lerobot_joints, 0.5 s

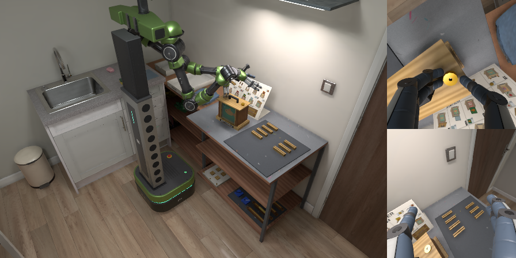R joints 56 10 133 57 -94 77, 472 -559 450, 71 -50 -50, -57 -82 0, 126, tips 0 -75 146, 12 74 147, -12 74 147. L joints -55 50 42 -38 -105 -73, 493 -260 210, 0 0 -100, 54 84 0, 30, tips 0 24 145, 12 -23 146, -12 -23 147. Torso joints 734. Base. Camera -762 -1574 1331, 45 63 -63, 79 -61 -4
{"right_j1.pos": 56.0, "right_j2.pos": 10.3, "right_j3.pos": 132.6, "right_j4.pos": 57.1, "right_j5.pos": -94.1, "right_j6.pos": 77.1, "right_grip.pos": 100, "right_thumb_x.pos": 0.0, "right_thumb_y.pos": -74.9, "right_thumb_z.pos": 145.6, "right_index_x.pos": 11.5, "right_index_y.pos": 73.7, "right_index_z.pos": 146.7, "right_middle_x.pos": -11.5, "right_middle_y.pos": 73.7, "right_middle_z.pos": 146.7, "left_j1.pos": -55.3, "left_j2.pos": 49.9, "left_j3.pos": 41.5, "left_j4.pos": -38.1, "left_j5.pos": -105.3, "left_j6.pos": -73.4, "left_grip.pos": 23, "left_thumb_x.pos": 0.0, "left_thumb_y.pos": 24.0, "left_thumb_z.pos": 145.1, "left_index_x.pos": 11.5, "left_index_y.pos": -22.7, "left_index_z.pos": 146.3, "left_middle_x.pos": -11.5, "left_middle_y.pos": -22.9, "left_middle_z.pos": 146.9, "t1.pos": 734.4, "forward.pos": 0.0, "left.pos": 0.0, "turn_left.pos": 0.0}

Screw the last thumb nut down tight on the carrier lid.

{"right_j1.pos": 56.0, "right_j2.pos": 10.3, "right_j3.pos": 132.7, "right_j4.pos": 57.1, "right_j5.pos": -94.1, "right_j6.pos": 77.2, "right_grip.pos": 100, "right_thumb_x.pos": 0.0, "right_thumb_y.pos": -74.8, "right_thumb_z.pos": 145.6, "right_index_x.pos": 11.5, "right_index_y.pos": 73.6, "right_index_z.pos": 146.7, "right_middle_x.pos": -11.5, "right_middle_y.pos": 73.6, "right_middle_z.pos": 146.7, "left_j1.pos": -55.8, "left_j2.pos": 45.6, "left_j3.pos": 49.7, "left_j4.pos": -40.2, "left_j5.pos": -99.6, "left_j6.pos": -87.0, "left_grip.pos": 14, "left_thumb_x.pos": 0.0, "left_thumb_y.pos": 18.5, "left_thumb_z.pos": 145.1, "left_index_x.pos": 11.5, "left_index_y.pos": -14.9, "left_index_z.pos": 146.3, "left_middle_x.pos": -11.5, "left_middle_y.pos": -19.5, "left_middle_z.pos": 146.6, "t1.pos": 734.3, "forward.pos": 0.0, "left.pos": -0.2, "turn_left.pos": 0.0}
